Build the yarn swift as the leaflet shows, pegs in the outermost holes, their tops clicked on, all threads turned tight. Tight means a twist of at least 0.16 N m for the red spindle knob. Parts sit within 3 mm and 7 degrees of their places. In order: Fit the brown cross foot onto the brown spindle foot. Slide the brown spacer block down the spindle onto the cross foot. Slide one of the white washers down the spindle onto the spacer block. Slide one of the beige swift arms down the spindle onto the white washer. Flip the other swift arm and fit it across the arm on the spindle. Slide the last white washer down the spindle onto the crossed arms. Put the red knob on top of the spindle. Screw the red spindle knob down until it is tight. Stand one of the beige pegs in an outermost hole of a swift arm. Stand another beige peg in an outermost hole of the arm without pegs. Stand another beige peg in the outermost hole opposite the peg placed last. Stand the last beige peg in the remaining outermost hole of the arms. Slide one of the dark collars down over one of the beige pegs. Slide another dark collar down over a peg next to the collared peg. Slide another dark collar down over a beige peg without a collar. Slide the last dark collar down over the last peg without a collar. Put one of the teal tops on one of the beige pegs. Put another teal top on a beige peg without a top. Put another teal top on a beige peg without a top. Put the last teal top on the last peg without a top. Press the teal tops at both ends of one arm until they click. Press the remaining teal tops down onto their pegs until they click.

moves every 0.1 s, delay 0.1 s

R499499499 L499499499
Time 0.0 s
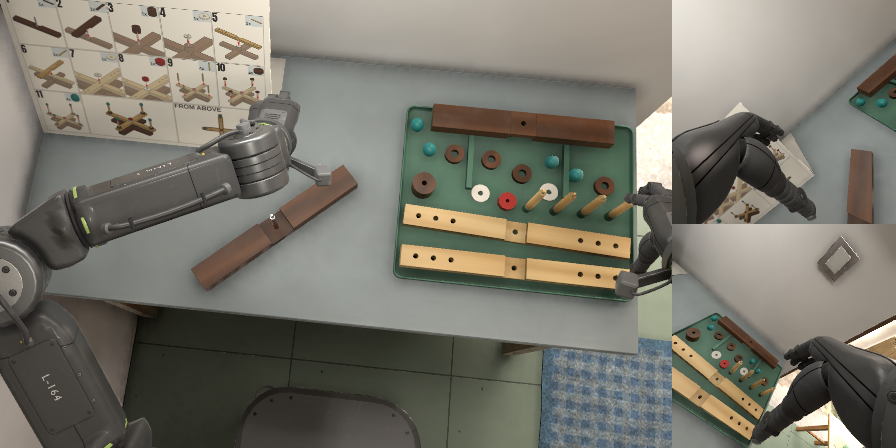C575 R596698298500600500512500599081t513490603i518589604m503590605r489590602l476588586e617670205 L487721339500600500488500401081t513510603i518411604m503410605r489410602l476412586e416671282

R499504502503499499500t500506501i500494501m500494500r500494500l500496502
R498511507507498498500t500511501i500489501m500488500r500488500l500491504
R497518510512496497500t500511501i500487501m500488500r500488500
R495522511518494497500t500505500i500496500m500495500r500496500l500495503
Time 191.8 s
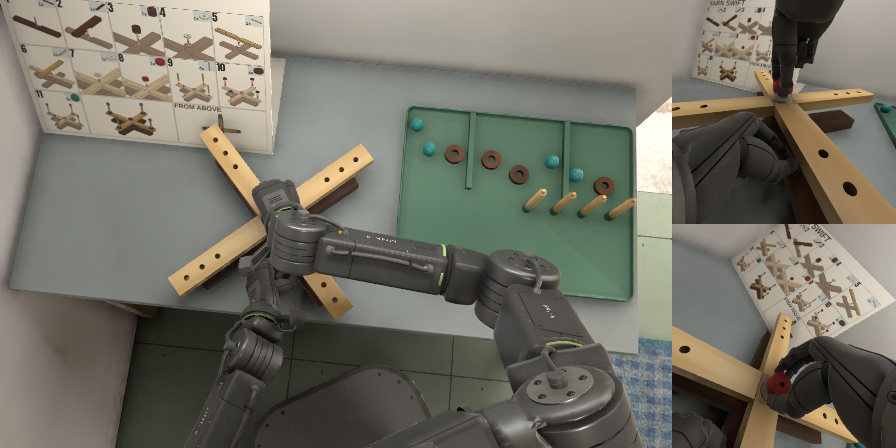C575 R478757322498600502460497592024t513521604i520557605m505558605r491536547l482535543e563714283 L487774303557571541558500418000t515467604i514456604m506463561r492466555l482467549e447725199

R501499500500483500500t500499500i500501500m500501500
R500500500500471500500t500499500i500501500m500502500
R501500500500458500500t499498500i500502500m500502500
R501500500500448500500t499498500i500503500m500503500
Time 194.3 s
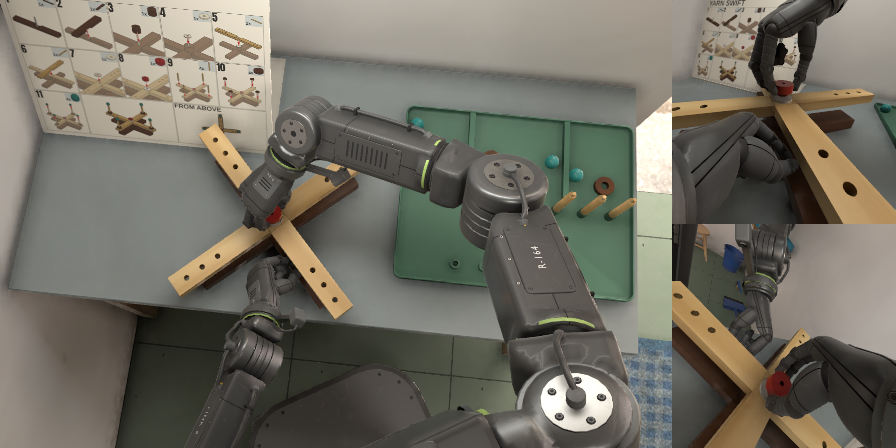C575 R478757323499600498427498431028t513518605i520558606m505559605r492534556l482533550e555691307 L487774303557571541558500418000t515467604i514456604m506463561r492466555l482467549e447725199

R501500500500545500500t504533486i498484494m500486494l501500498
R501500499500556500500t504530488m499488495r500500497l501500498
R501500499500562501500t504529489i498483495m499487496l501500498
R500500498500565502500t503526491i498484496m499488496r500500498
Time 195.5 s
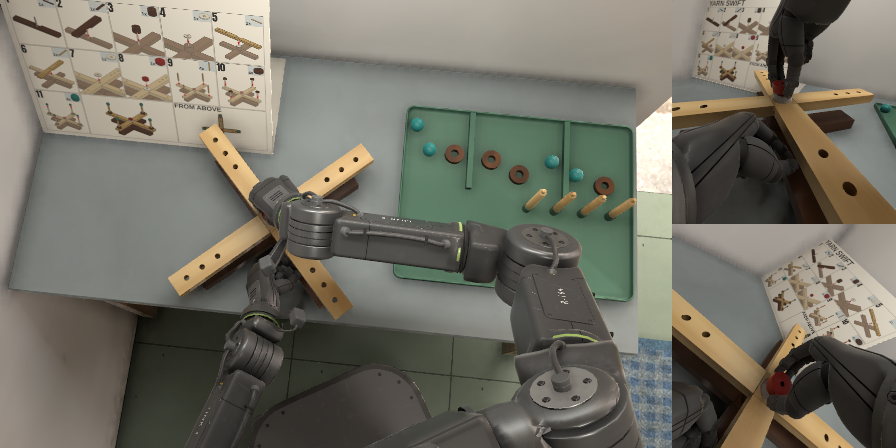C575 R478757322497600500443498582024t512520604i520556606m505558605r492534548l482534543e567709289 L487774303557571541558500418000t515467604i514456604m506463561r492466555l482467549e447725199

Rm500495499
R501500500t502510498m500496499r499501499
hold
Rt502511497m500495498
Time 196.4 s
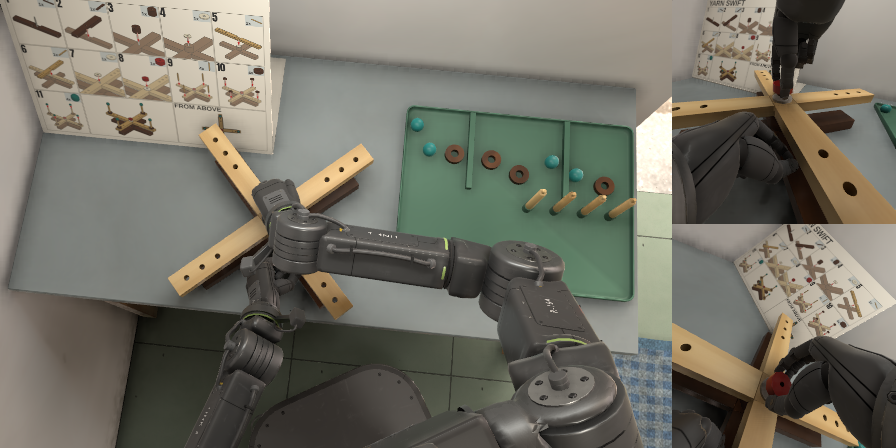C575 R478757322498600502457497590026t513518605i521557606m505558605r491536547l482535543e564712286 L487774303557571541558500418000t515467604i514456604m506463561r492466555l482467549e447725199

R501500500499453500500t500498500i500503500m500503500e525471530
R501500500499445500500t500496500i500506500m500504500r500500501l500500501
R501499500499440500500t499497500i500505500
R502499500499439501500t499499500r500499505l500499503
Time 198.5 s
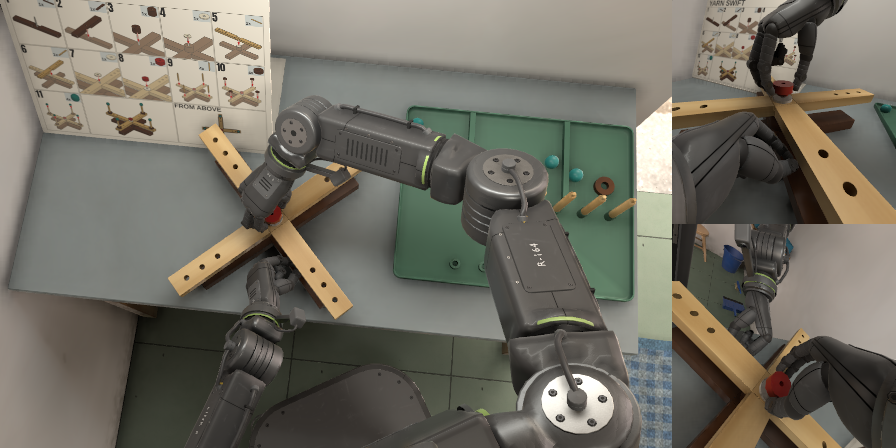C575 R478757323498600497427497431030t512518605i520561606m505561605r492534556l482533550e555690308 L487774303557571541558500418000t515467604i514456604m506463561r492466555l482467549e447725199

Rt501509498i500496499m500497499r500500499l500500499
Rt502522493i499490497m500492497r500500497l500500498
Rt503528489i498487495m499489495
Rt502524491i498488496m499491496l500500498
R500499499500502500500t502523492i498487496m500490496r500500498l501500498
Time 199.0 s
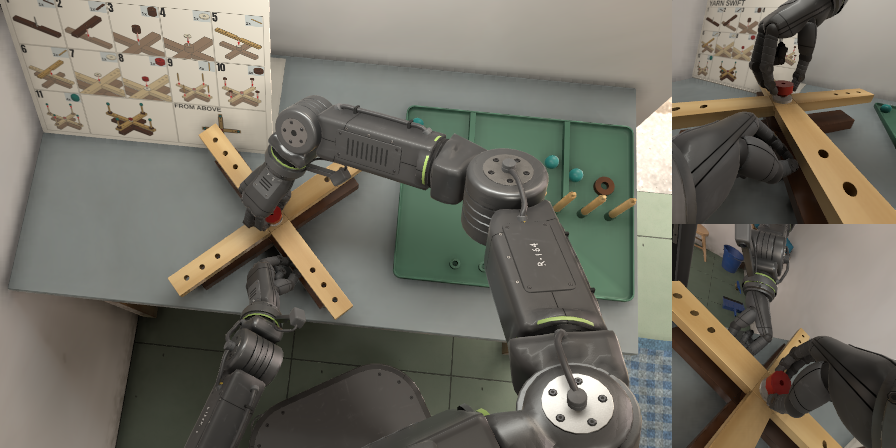C575 R479758323498600497427497431023t512522604i520558605m505557604r492534553l482533548e555690308 L487774303557571541558500418000t515467604i514456604m506463561r492466555l482467549e447725199

R500499499500515500500t503522493m500490497r500500498
R500499499500530500500t503521493i499487497m500491497r500500498l500500498
R501499499500546499500t503520494i499489498m500492498r500500498l500500498e539498498
R501500499501556500500t503518495i499491498m500493498r500500498
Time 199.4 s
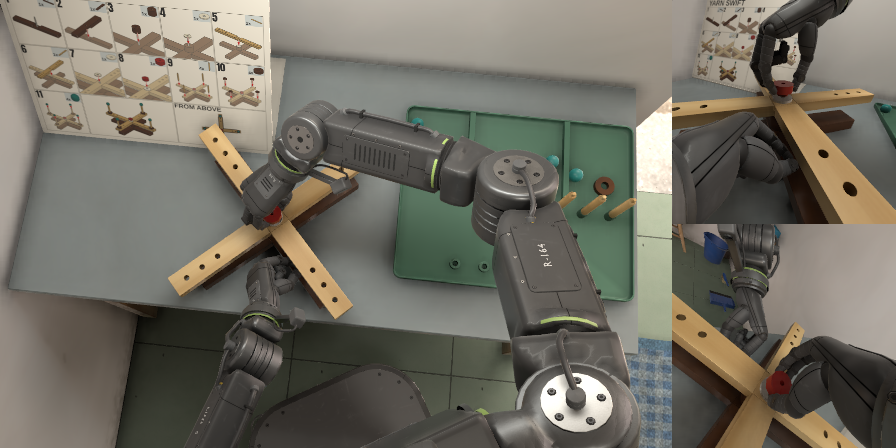C575 R478758323499600498417498445023t512522604i520557605m505557604r492534551l482533546e558690308 L487774303557571541558500418000t515467604i514456604m506463561r492466555l482467549e447725199

R501500499500562500500t503515496i498492498m500494498r500500498l500500498
R501500498500564501500t502511497i498493498m500495498r500501498
R500500497500565502500t502509498i499493498m500496499l500501499
R499499498501566503500l500501499
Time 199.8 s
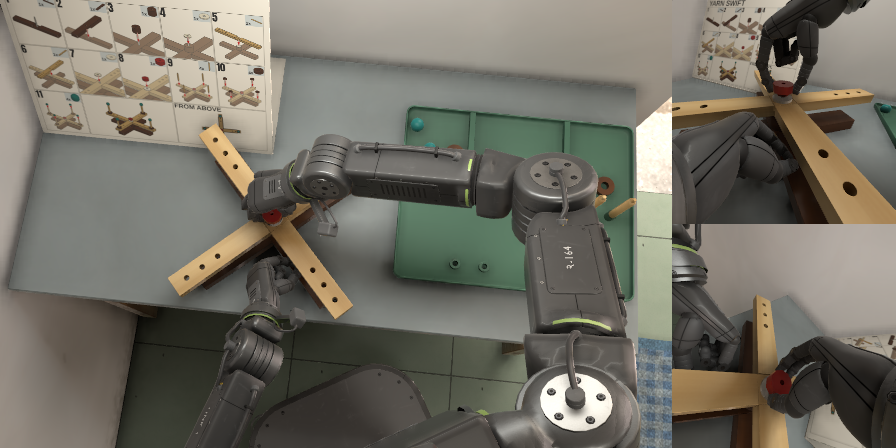C575 R479758323500600499400500506024t512522604i520558605m505558605r492534548l482533544e569690307 L487774303557571541558500418000t515467604i514456604m506463561r492466555l482467549e447725199

R499499499501567502500t503514497i499491498m500494499r499501499
R499499500502567502500t505517496i498491498m500492498l500501499
R500499501502562501500
R500499500502554501500t506516496m500493498r500501499
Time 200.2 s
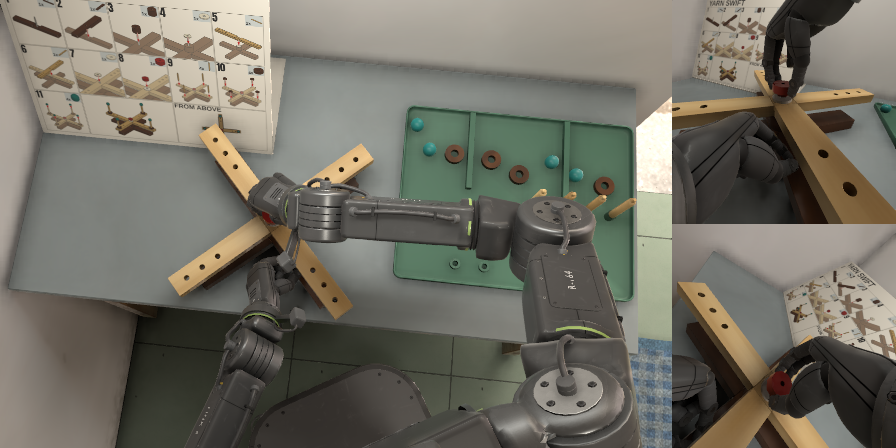C575 R479758322498600500427499568023t510521604i520557605m505557605r491535547l482535543e571701297 L487774303557571541558500418000t515467604i514456604m506463561r492466555l482467549e447725199

R500499500502538500500t505514496i499492498m500494498
Rt504513496i499493498m500495498
Rt504512497m500496498
hold
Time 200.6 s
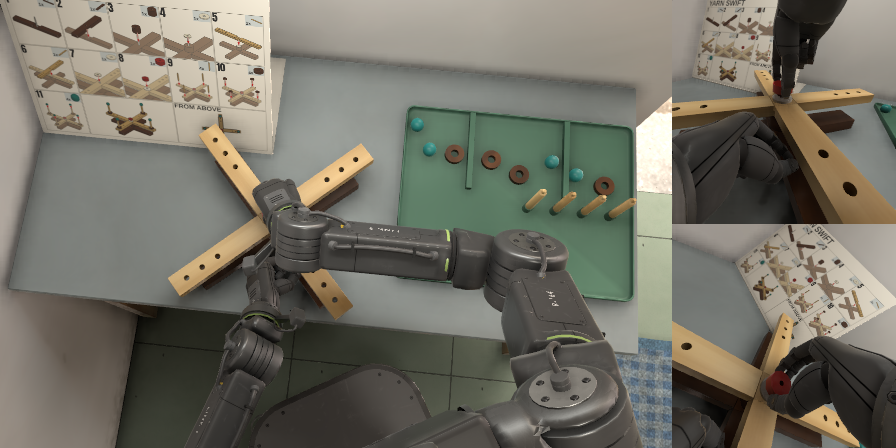C575 R479758322498600502459497591024t512521604i520557605m505557605r491536547l482535543e565710289 L487774303557571541558500418000t515467604i514456604m506463561r492466555l482467549e447725199

Rt504515496i499492498m500495498
R500499499500501500500t504517496i499491498m500494498
Rt504518495i499490498m500493498
hold
R500499500500499500500t503513497i499493498m500495498
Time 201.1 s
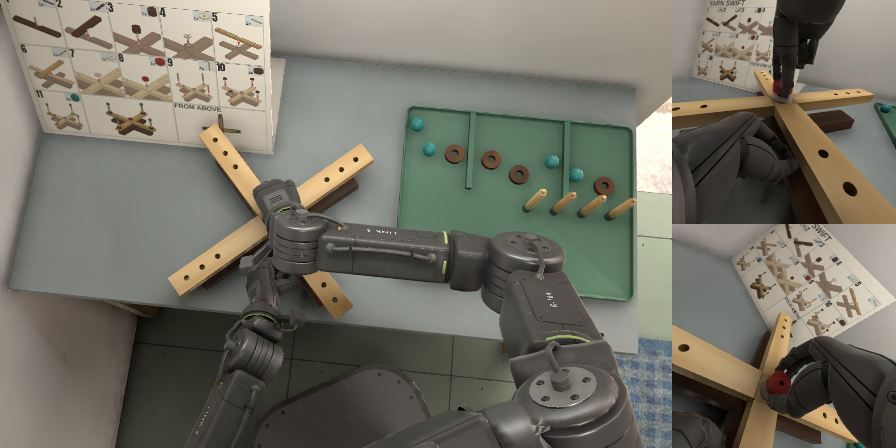C575 R479758322498600502460497592023t512521604i520557606m505557605r491536547l482535543e564710288 L487774303557571541558500418000t515467604i514456604m506463561r492466555l482467549e447725199

R500499500500495500500t501504499i499498499m500498499
R500499500500489500500t500499500i500501500m500501500
R500499499500477500500t500499500i500501500m500502500
R500499499500465500500t500499500i500502500m500502500e520480520
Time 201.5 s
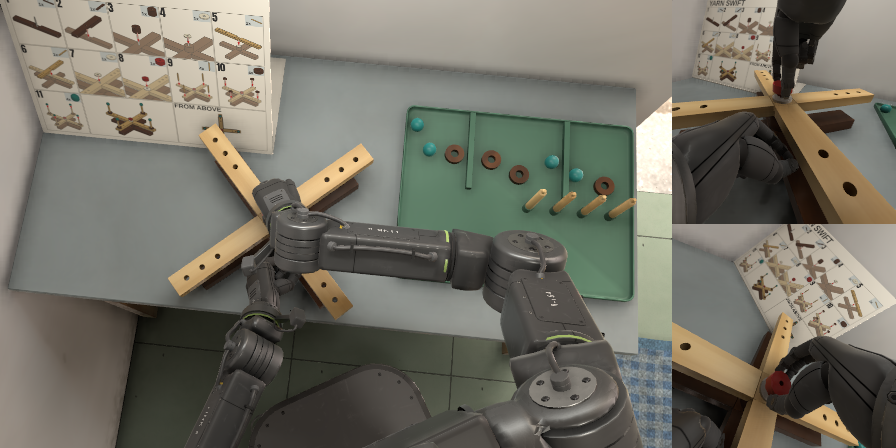C575 R479757323498600502457497590026t512520605i520558605m505557605r491536547l482535543e565710289 L487774303557571541558500418000t515467604i514456604m506463561r492466555l482467549e447725199

R500500499500453500500t500498500i500502500m500502500
R501500499500445500500t500495500i500505500m500505500r500499501l500500501
R501500500499440500500t500496500i500504500
R502499501499439501500m500503500r500499505l500498504
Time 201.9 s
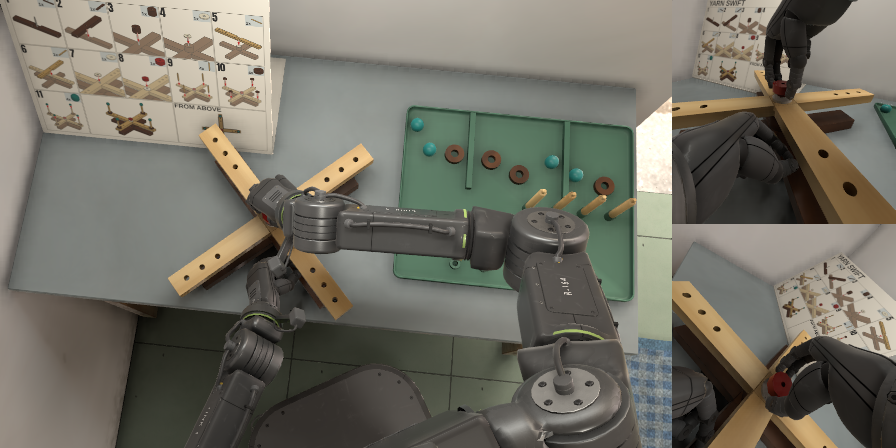C575 R478758322498600501423498564031t512517605i520561606m505561605r492536547l482535543e571703296 L487774303557571541558500418000t515467604i514456604m506463561r492466555l482467549e447725199

R502499502499439501500r500499504l500499503
R502498504500440501500l501499505
R501497505500439501500r500498503
R499496503499439502500r500499503l501499502
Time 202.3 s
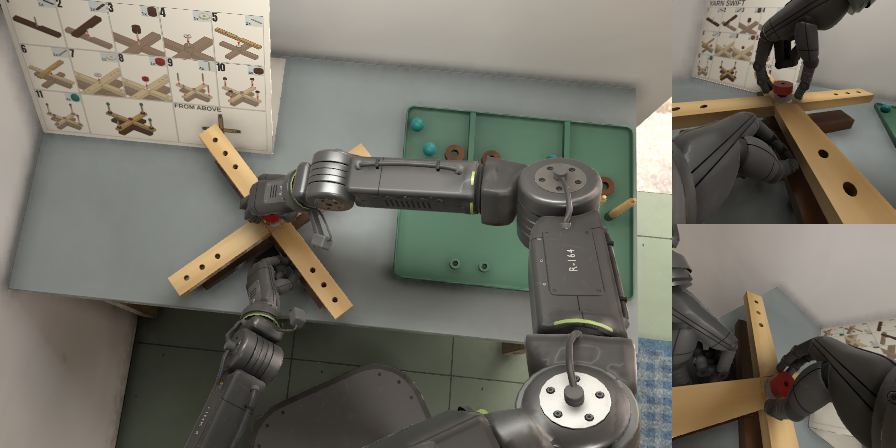C575 R479758322499600499400499503037t512515605i520564606m505564605r492534551l482534547e570690306 L487774303557571541558500418000t515467604i514456604m506463561r492466555l482467549e447725199

R498496500498442502500r500500502l500500501
R497497498498449502500r500500501l500500501
R498497498498464502500r500501501l500500501
hold
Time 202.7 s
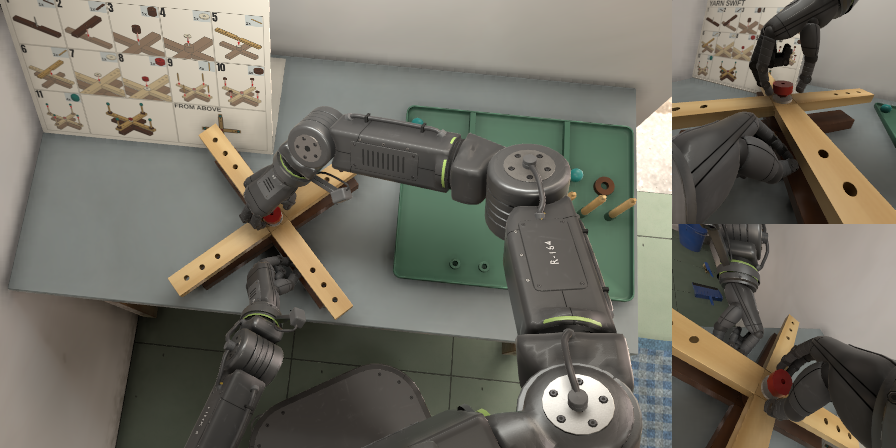C575 R479758323499600499416499445037t512514605i520564606m505564605r492533554l482533549e559688309 L487774303557571541558500418000t515467604i514456604m506463561r492466555l482467549e447725199

hold
Rr500500501
hold
hold
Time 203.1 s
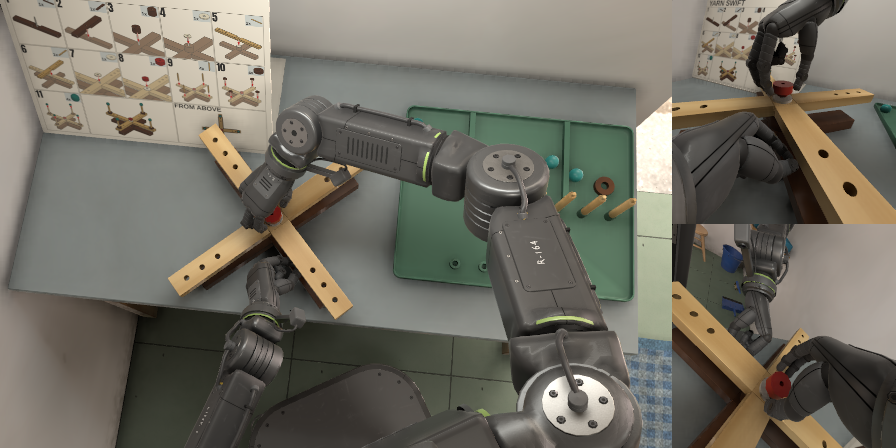C575 R479757323498600497427497431037t512514605i520564606m505564605r492534555l482533550e555688309 L487774303557571541558500418000t515467604i514456604m506463561r492466555l482467549e447725199

Rt500503500i500496500m500498500
Rt500505500i500494500m500495500
R500501499t500505500i500494500
Rt500505500i500495500m500495500
Rt500501500i500498500m501500500
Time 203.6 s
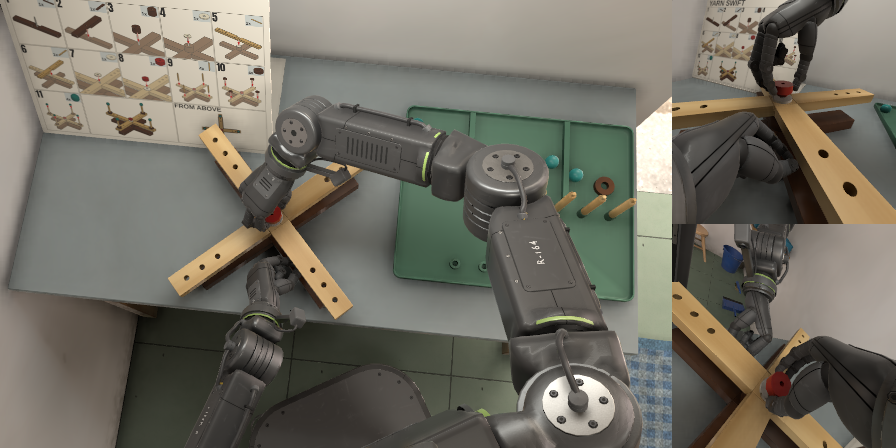C575 R479757322499600497427497431028t512519605i520559606m505559605r492534556l482533550e555688309 L487774303557571541558500418000t515467604i514456604m506463561r492466555l482467549e447725199

Rt501511497i499494498m500496498r500500499l500500499
Rt502520494i498490497m500492497r500500497l500500498
Rt502522493i498489497m500491497l501500498
Rt502522493i498488497m500490497r500500497l501500498
Rl501500498
R500499499500502500500r500500498
R500499500500514500500t502520494m499491497r500500498l500500498
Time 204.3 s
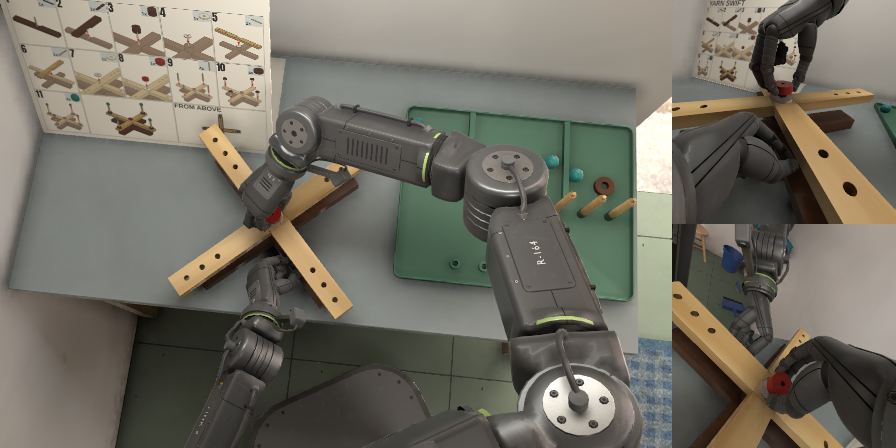C575 R479758322499600497427497431023t513521604i520557605m505558605r492534552l483533547e554689309 L487774303557571541558500418000t515467604i514456604m506463561r492466555l482467549e447725199

R500500500501529500500t502518495i499490498m500492498r500500498e527498500
R500500500501546500500t502516496i499491498m500493498r500500498l500500498
R501500500501557500500t501515496i499492498m500494498r500501498
R501500499500562500500t501513496l500501498e538502493
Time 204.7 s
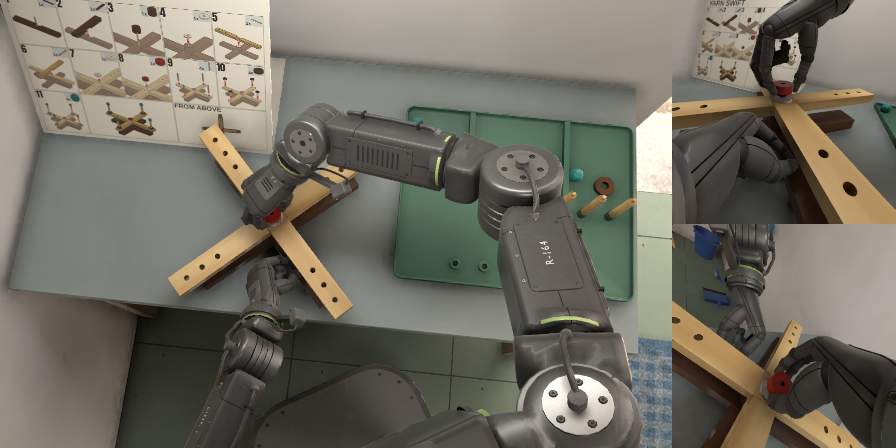C575 R478758323499600498413498450023t513521604i521557606m506558605r492533550l482533545e560688309 L487774303557571541558500418000t515467604i514456604m506463561r492466555l482467549e447725199

R501500498500564501500t501511497i498493498m500495498
R500500498500565502500r500501499
R499499499501566503500t502513497i498491498m500493498l500501499
R499499500502568503500t503517495i499490497m499491498
